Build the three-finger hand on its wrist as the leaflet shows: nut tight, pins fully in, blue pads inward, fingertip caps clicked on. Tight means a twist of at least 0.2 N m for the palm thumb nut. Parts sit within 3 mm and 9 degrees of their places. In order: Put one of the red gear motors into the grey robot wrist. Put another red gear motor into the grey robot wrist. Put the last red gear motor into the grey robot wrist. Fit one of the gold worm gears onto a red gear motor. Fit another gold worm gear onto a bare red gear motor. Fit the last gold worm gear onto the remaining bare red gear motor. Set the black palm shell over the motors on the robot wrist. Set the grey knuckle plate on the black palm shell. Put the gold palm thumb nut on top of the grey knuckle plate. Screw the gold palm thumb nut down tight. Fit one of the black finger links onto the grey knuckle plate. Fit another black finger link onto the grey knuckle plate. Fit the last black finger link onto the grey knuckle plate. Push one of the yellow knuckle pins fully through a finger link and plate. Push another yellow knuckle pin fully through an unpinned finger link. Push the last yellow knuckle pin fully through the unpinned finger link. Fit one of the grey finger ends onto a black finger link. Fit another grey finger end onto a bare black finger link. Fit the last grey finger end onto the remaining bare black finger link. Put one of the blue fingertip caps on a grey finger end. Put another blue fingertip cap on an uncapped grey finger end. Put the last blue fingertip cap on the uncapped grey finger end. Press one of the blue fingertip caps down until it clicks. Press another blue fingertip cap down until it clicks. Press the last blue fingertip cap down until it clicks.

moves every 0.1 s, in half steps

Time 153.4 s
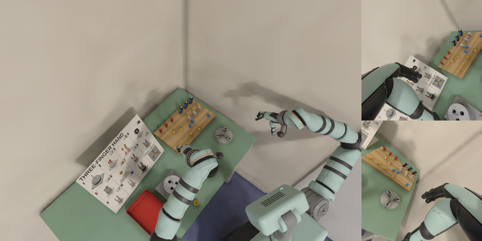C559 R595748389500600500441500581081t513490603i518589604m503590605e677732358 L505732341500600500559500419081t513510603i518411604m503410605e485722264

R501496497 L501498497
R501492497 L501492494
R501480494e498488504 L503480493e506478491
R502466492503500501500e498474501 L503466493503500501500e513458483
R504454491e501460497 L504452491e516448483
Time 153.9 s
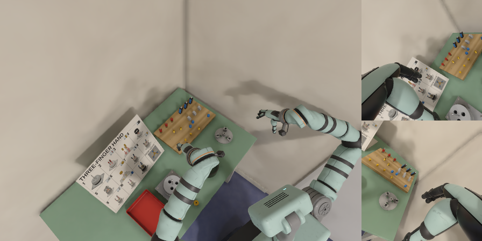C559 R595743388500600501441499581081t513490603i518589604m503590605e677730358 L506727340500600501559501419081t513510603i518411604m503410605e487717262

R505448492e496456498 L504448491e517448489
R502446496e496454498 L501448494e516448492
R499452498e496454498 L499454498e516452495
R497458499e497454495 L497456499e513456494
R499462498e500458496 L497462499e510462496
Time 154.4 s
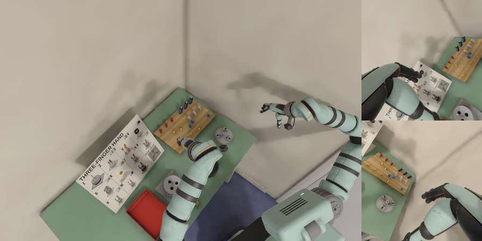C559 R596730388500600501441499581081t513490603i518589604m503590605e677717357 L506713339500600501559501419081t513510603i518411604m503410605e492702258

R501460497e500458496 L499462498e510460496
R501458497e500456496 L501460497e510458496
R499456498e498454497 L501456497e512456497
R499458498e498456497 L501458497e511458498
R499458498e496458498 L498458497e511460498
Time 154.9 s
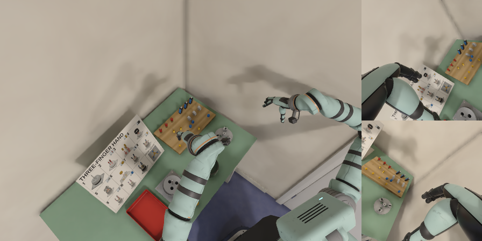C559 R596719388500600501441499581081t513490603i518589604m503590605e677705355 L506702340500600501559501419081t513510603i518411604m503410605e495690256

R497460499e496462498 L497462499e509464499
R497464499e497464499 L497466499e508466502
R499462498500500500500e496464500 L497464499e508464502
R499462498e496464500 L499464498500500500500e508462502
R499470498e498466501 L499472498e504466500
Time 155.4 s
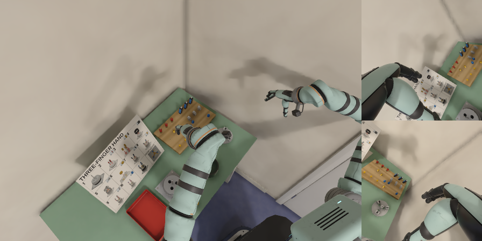C559 R595709388500600500441500581081t513490603i518589604m503590605e677694354 L506693340500600500559500419081t513510603i518411604m503410605e497679255

R499482498500500500500e497480502 L499482498500500500500e501478502
R499494498 L497496499
hold
R497496499
hold
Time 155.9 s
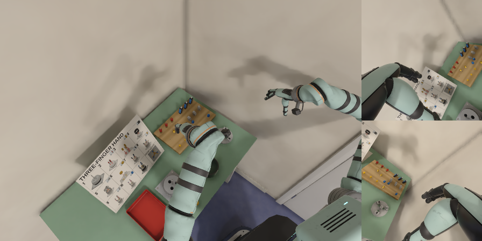C559 R595708389500600500441500581081t513490603i518589604m503590605e677692355 L505692341500600500559500419081t513510603i518411604m503410605e497676256

hold
hold
R492500491497498502500
R468512487489498509500
R441524478479496520500
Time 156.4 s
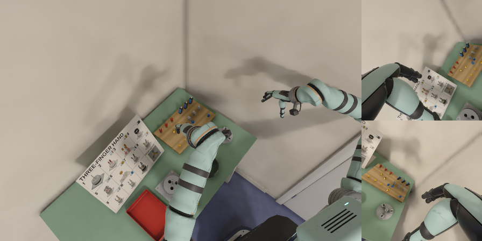C559 R590711387495600494440502580081t513490603i518589604m503590605e675692356 L505692340500600500559500419081t513510603i518411604m503410605e497676255

R416534463467496530500e470514521
R395540445451498538500e463516523
R380540428434502546500e455530530
R371534418417510552500e451548535
R372524415399518553500e448558534
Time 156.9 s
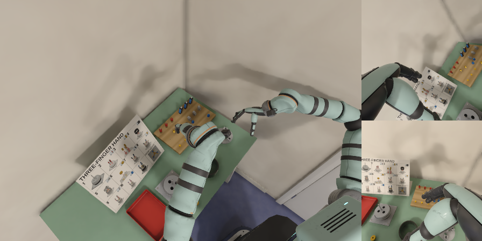C559 R557721368458569442438525575081t513490603i518589604m503590605e664699363 L505692341500600500559500419081t513510603i518411604m503410605e497676255

R377510423379528552500e445566532
R386498449361538546500e447576528
R401498481351546536500e448584523
R416512517345552528500e454596517
R434534546345556519500e459598509
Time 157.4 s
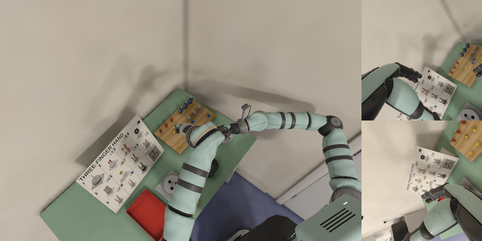C559 R528720363423458452443579522081t513490603i518589604m503590605e650719370 L505692341500600500559500419081t513510603i518411604m503410605e497676255

R453564565349556511500
R470590568360554507500
R483608560376552502500 L502496496
R495612545396546499500
R505602530417538495500
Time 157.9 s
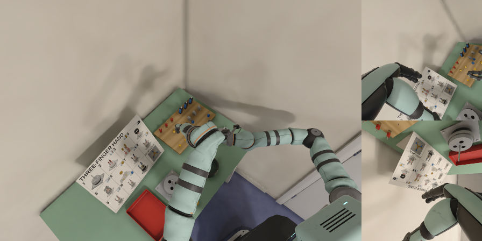C559 R522747382426457551435564460081t513490603i518589604m503590605e642743368 L505692341500600500559500419081t513510603i518411604m503410605e498676255

R508580516440528495500
R506550506463518497500
R503520501483510499500
R502502499
hold
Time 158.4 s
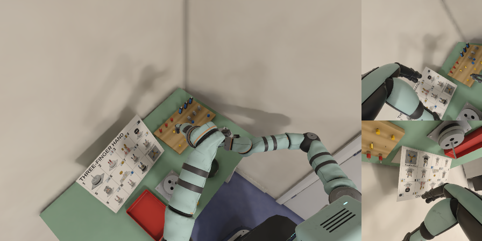C559 R523757384432472568431555453081t513490603i518589604m503590605e641749367 L505692341500600500559500419081t513510603i518411604m503410605e498676255

hold
hold
hold
R502494496
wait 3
B503500504
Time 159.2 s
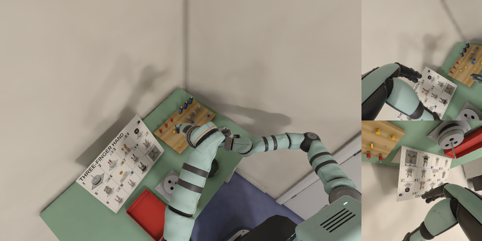C559 R523757384432472568431555453081t513490603i518589604m503590605e641749367 L505692341500600500559500419081t513510603i518411604m503410605e498676255

B512501513
B524502524
B535503536
R490504506 B544504545
B550505552
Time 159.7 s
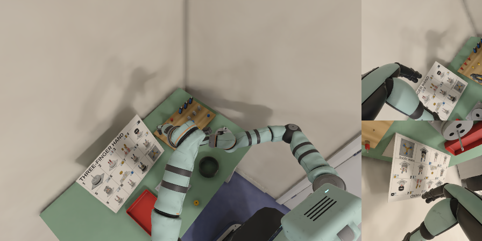C559 R500756386425472560436555446081t513490603i518589604m503590605e618749381 L487692340500600500567500426081t513510603i518411604m503410605e487676255

B554506556
B555507557
B552506555
B547505550
B540504542
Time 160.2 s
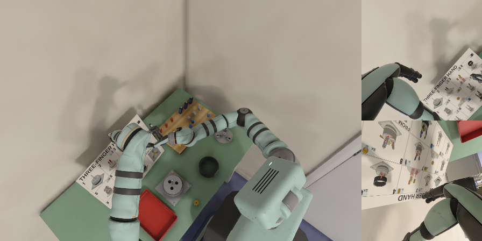C559 R451757381414473543449555434081t513490603i518589604m503590605e570749401 L448692334500600500581500442081t513510603i518411604m503410605e468676250

B531503532
B520502521
B509501509
hold
hold
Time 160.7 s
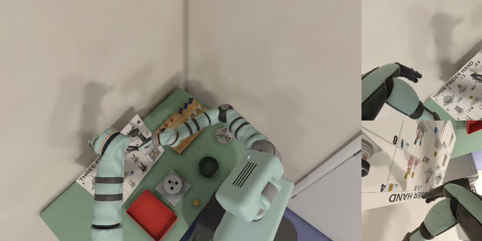C559 R437756377411472537454555431081t513490603i518589604m503590605e553749406 L436692330500600500585500447081t513510603i518411604m503410605e462676247

hold
hold
hold
hold
hold
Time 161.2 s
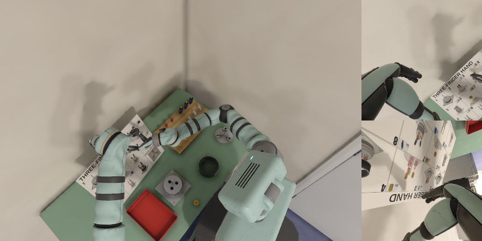C559 R437757377411472537454555431081t513490603i518589604m503590605e553749406 L436692330500600500585500447081t513510603i518411604m503410605e462676248

hold
hold
hold
hold
Ri501500500m501500500
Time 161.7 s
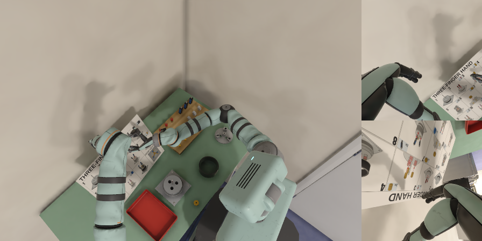C559 R437756377411472537454555431081t513490603i518589604m503590605e553749406 L437692330500600500585500447081t513510603i518411604m503410605e462676248

Ri502500500
Rm502500500
hold
hold
hold
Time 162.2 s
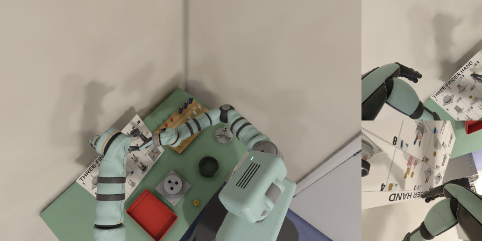C559 R437756377411472537454555431081t513490603i520589604m506590605e553749406 L437692330500600500585500447081t513510603i518411604m503410605e462676248

hold
R503490501t500502501i500495501m500497500 Lt500498501i500502501m500503500
R507482503t500508501i500489501m500492500 L503498498t500492501i500508501m500508500
R510482508498504497500t500512501i500486501m500488500 L508502497t500489501i500511501m500512500
R515486512495510492500t500511501i500488500m500488500 L510510496t500487500i500512500m500512500
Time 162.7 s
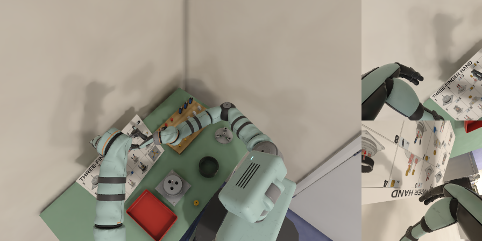C559 R438754379412475540453555431068t513498605i520576606m506580605e554746407 L438693330500600500585500447068t513501605i518421606m503420605e462676248

R519494516494516487500t500509500i500489500m500488500 L514522496502500499500t500489500i500511500m500512500
R522500520492520484500t500505499i500489500m500488500 L520536495503502498500t500488500i500511500m500512500
R523504521490524480500t500503498i500489500m500488500 L525552491506502499500t500486500i500511500m500512500
R524506520487526480500t500508499i500495500m500489500 L530566491508502497500t500488500i500511500m500512500
R524508520485526479500t500511500i500495500m500495500 L532578492510504494500t500497500i500502500m500501500
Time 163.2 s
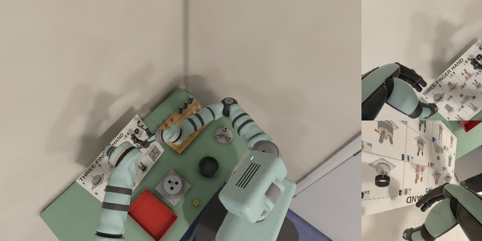C559 R445756386420494559448557436040t513509604i520562606m505562605e555739409 L444707329501600506584502446032t513483605i518438606m504439605e459680241

R524510520485526479500t500512500m500496500 L536586489512506493500t501486497i500510498m500505499
R523510519483526480500t500504500i500495499m500497499 L536590489513506494500t500498500i500504500m500504500
R522510517482528483500t501514497i499491498m500490497 L537590491513504494500t500498500i500503500m500502500
R519512516482528483500t500503500i500501500m500499500 L537590491512504493500t501486496i500510497m500506498
R519512516481526484500t500510498i500498499m500497499 L537590491514506492500t500501500i500500501m500501500
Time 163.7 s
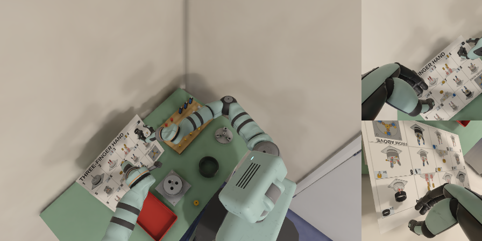C559 R451761392438518576443556440021t513523604i519556605m506556604e553736409 L454733327508598518582504442013t514472603i518448604m504443604e453692233

R519512516481526484500t499497501i501504501m500504502 L535590492515506493500i500497501
R519512516479528485500m500503501 L534590491513506494500t499508502
R518512517478528488500 L534592491512506493500i500498500
R517512516478526488500 L535592492512504493500
R517514516476526489500i500501500 L534592493512504493500
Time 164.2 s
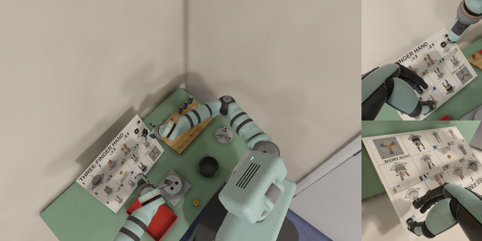C559 R457766397463542583435552445026t512520604i520558605m506559605e551734408 L463759325515595529579507439024t513479604i518442605m504442605e448708230

R518514517478526490500t500499500 L531592493513504494500
R518514517479526492500 L528586492511504495500
R517514516477526493500 L525574494508504495500
R517514516475528494500 L517558497505502497500
R518516517474528495500 L511542498
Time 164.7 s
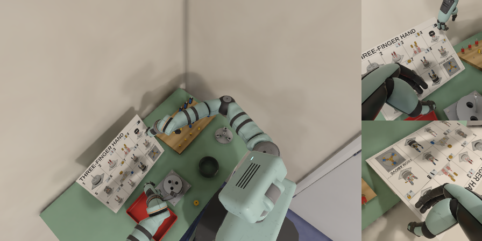C559 R462772402487562577425545451027t512520604i520559605m506559605e550734408 L469780324520591536577508437024t513479604i518442605m504442605e446727228

R518518517475526497500 L506526499
R516518518476526499500 L506516499
R515516517476526499500 L503506498
R515516517477526500500
R514518519476526503500
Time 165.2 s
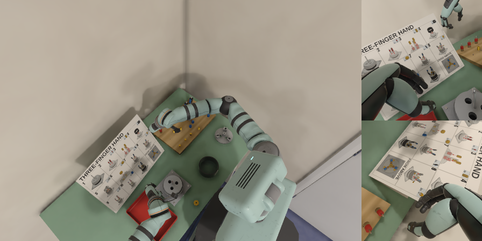C559 R466778406506579561414535462027t512520604i520559605m506559605e553736409 L470784324520591536577508437024t513479604i518442605m504442605e446731228

R514520519476526503500
R514520519476526503500
R513522518475526506500
R513524518476526508500
R513524520478526509500
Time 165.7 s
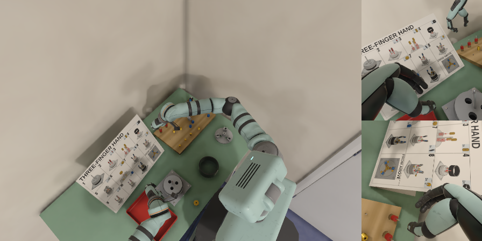C559 R470786411514591538405523479027t512520604i520559605m506559605e557739410 L470784324520591536577508437024t513479604i518442605m504442605e446731228

R510524520478526509500
R510526520478526509500
R507528519480526513500
R504530521479526515500
R501530521479526515500
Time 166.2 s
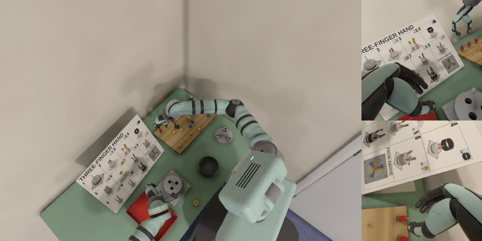C559 R471795417510599514400510500027t512520604i520559605m506559605e563745410 L470784324520591536577508437024t513479604i518442605m504442605e446731228

R498532520481526514500
R496530519482524513500
R492528517487520513500
R486528516492512510500
R483528515498506504500
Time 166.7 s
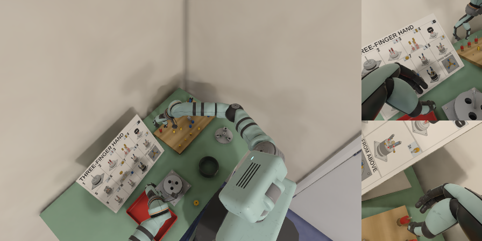C559 R468804422501600500401501517027t512520604i520559605m506559605e564752409 L470784324520591536577508437024t513479604i518442605m504442605e446731228

R491520508501502502500
R497514499
R501508497
hold
R502498499
hold
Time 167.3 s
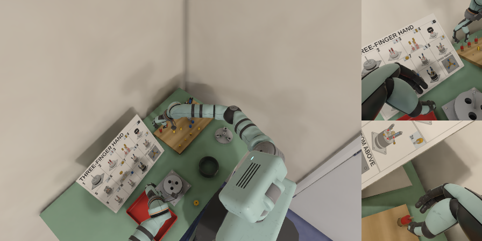C559 R467808422500600500402500517027t512520604i520559605m506559605e562754407 L470784324520591536577508437024t513479604i518442605m504442605e446731228

hold
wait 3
L503494498
hold
hold
hold
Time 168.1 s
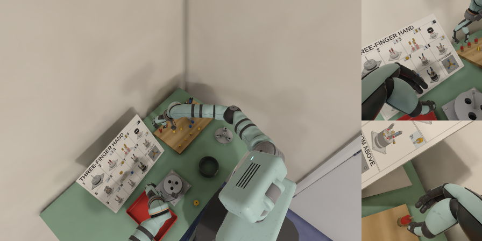C559 R467808422500600500402500518027t512520604i520559605m506559605e562754407 L470783324520591536577508437024t513479604i518442605m504442605e446731228

R501506497
R502516499
R502522499
R502524499
R503522498498500501500
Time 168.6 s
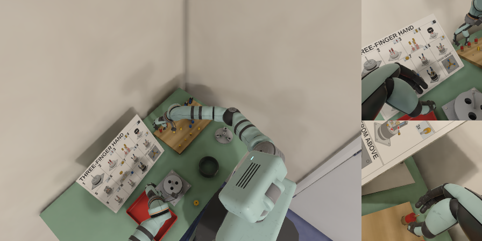C559 R467813422500600500402500518027t512520604i520559605m506559605e561756406 L470783324520591536577508437024t513479604i518442605m504442605e446731228

R503518498t500502500i500497500m500498500
R502510499t501504500i500498500
R501506497t500502500i500498500
Rt500503500i500498500m500498500
R502500499t500499500i500499500m500499500
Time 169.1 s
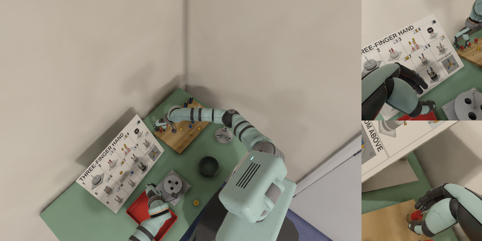C559 R467817422500600499402500517021t513523604i520557605m506557605e560758405 L470783324520591536577508437024t513479604i518442605m504442605e446731228

Rt500501500i500497500m500498500
Rt500504500i500494500m500495500
hold
Rt500504500i500494500m500495500
Rt500504500i500494500m500495500
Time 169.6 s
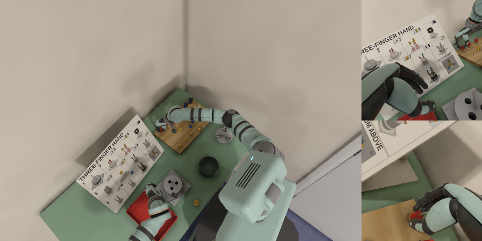C559 R467817422500600499402500517012t513526604i520550606m506552605e560758405 L470783324520591536577508437024t513479604i518442605m504442605e446731228

Rt500499500i500497500m500499500
Rt500504499i499498499m500499499
Rt501509497i499497498m500497498
Rt501510497
Rt501507498
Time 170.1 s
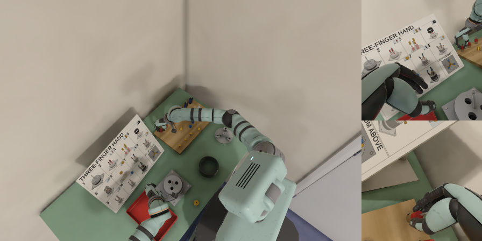C559 R467817422500600499402500517010t513527604i520549605m506551605e560758405 L470783324520591536577508437024t513479604i518442605m504442605e446731228

hold
hold
R502490496
R503482498
R502474499
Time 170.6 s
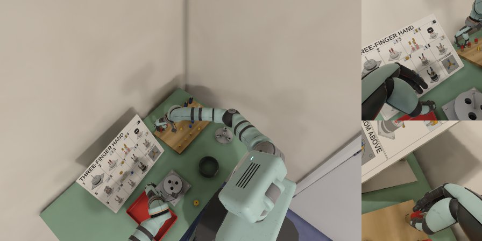C559 R467815422500600499402500517010t513527604i520549605m506551605e561758405 L470783324520591536577508437024t513479604i518442605m504442605e446731228

R501468497
R503458489500498500500
R506452475500494500500e508476514
R511452453500486500500
R516454431500480500500t500508498i499496499m499496498
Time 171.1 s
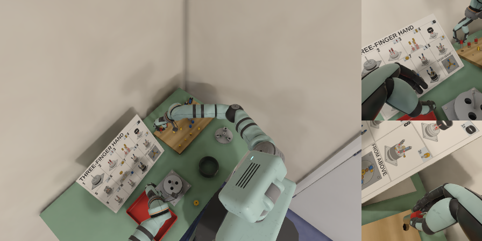C559 R468804415500600500401500510009t513527604i520549605m506551605e564752408 L470783324520591536577508437024t513479604i518442605m504442605e446731228

R519460413500474500500t501509497i499495498m499495498
R521466402500470500500
R522474399499468498500t501510497i499495498m500494498
R521480397497468499500
R523482396497466499500
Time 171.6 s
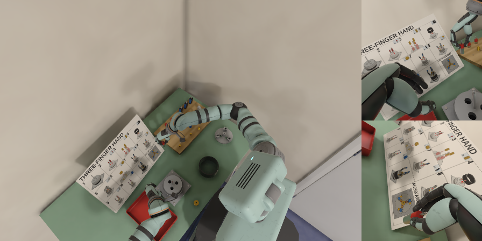C559 R473796388499600500402499482009t513528604i520548605m505550605e568750410 L470783324520591536577508437024t513479604i518442605m504442605e446731228

R524486395499466498500
R522490395499466498500
R521494393497466499500
R522496392497468499500
R523500396500472500500
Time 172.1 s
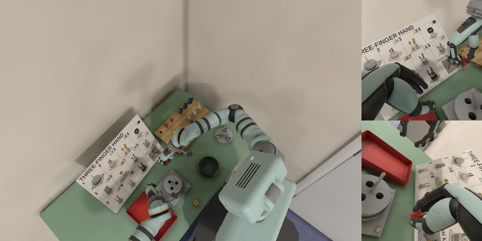C559 R479795360500600500412500453009t513528604i520548605m505550605e564752409 L470783324520591536577508437024t513479604i518442605m504442605e446731228

R522506406500476500500
R518510418499480498500
R512516440497488499500
R508522464
R507522484
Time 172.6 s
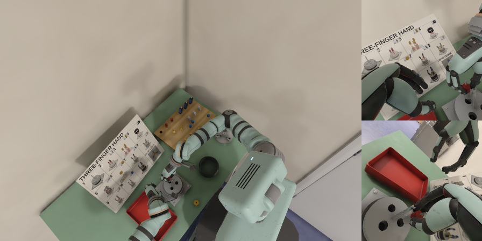C559 R483800343500600499418500443009t513528604i520548605m505550605e558758404 L470783324520591536577508437024t513479604i518442605m504442605e446731228

R504516495
R502508499
R502504499
hold
hold
hold
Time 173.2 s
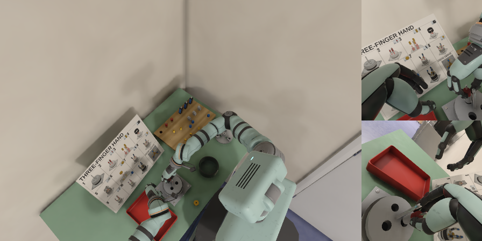C559 R483803343500600499418500443009t513528604i520548605m505550605e558760403 L470783324520591536577508437024t513479604i518442605m504442605e446731228

R500498500504500500500
R500502500
R502504499504500500500
R502504499
R502502499
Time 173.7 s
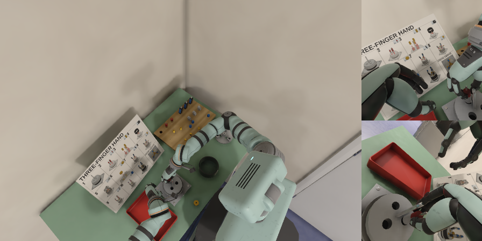C559 R482804343500600502418502443009t513528604i520548605m505550605e557760403 L470783324520591536577508437024t513479604i518442605m504442605e446731228

R502502499
R503502501
R503502501t500509497m500494497
R502500499
R502500499
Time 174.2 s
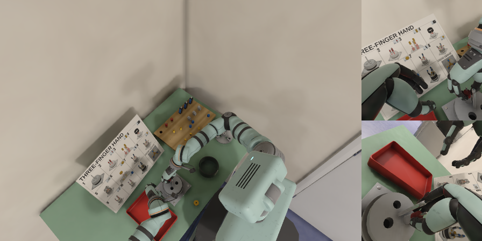C559 R483805343501600502418502443009t513528604i520548605m506550605e558761403 L470783324520591536577508437024t513479604i518442605m504442605e446731228

hold
hold
R502496499
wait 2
R502502499
R502506499
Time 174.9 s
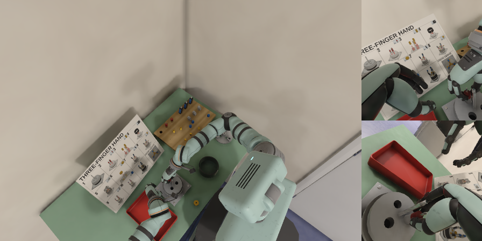C559 R482806343501600502418502443009t513528604i520548605m506550605e558761402 L470783324520591536577508437024t513479604i518442605m504442605e446731228

R502506499
R502506499
R502506499
R502504499
hold
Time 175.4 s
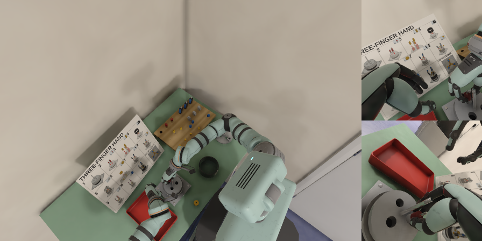C559 R482808343500600502418502443009t513528604i520548605m506550605e558762402 L470783324520591536577508437024t513479604i518442605m504442605e446731228

R502500499t500508498i499497499m499496498
Rt500503500i500499500m500499500
Rt500499500i500501500m500501500
Rt500499500i500501500
Rt500498500i500502500m500502500
Rt500498500i500503500m500502500
Rt500495500i500507500m500506500
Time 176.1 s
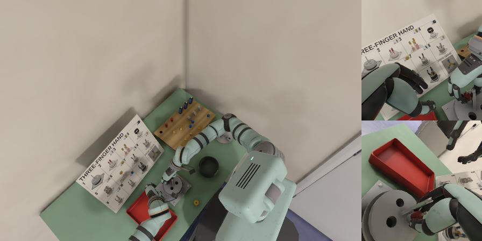C559 R482809343500600502418502443014t513525604i520551605m506552605e558762402 L470783324520591536577508437024t513479604i518442605m504442605e446731228

hold
Rt500497500
Rt500499500i500502500
hold
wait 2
R504486500
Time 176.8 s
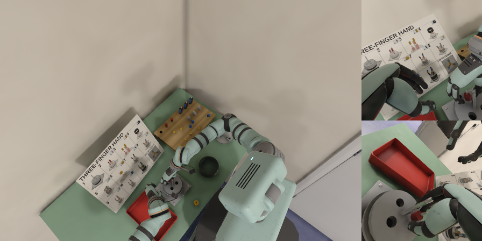C559 R482809343500600502418502443024t513521604i520557605m506558605e558762402 L470783324520591536577508437024t513479604i518442605m504442605e446731228

R504474500
R502462499
R501452502
R502456518500502500500
R500468538500506500500t500499500i500502500m500502500
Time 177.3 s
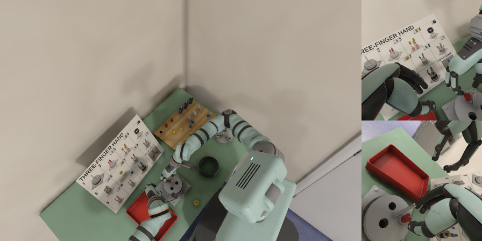C559 R483799345500600503418502443024t513521604i520557605m506558605e558756405 L470783324520591536577508437024t513479604i518442605m504442605e446731228

R500478561499510498500
R501484582500516500500m500501500
R503490595500522500500t500499500
R502494602500524500500
R502496605500526500500
